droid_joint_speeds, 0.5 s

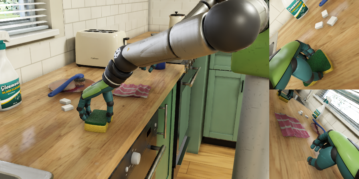R joints 103 37 -132 105 60 8 29, 517 -19 54, 14 39 -91, 32 85 41, 24, tips 15 28 124, 21 67 125, 4 66 125, -12 67 122, -27 69 109. L joints 80 102 -102 123 48 -44 55, 391 481 25, -1 -1 -100, -97 -25 1, 45, tips 16 -14 125, 21 -75 126, 4 -73 126, -13 -70 122, -27 -70 109. Camera -150 1097 391, 52 -79 -32, -83 -55 1

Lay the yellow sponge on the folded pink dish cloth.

[0.00, 0.00, 0.00, 0.00, 0.00, 0.00, 0.00, 0.75, 0.000, 0.000, 0.000, 0.000, 0.000, 0.000, 0.000, 0.000, 0.000, 0.000, 0.000, 0.000, 0.000, 0.000, 0.000, 0.20, -0.09, 0.16, 0.22, 0.14, -0.44, 0.08, 0.67, 0.000, 0.003, -0.001, 0.000, -0.002, 0.001, 0.000, 0.000, 0.002, 0.000, 0.000, 0.000, 0.000, 0.000, 0.000]
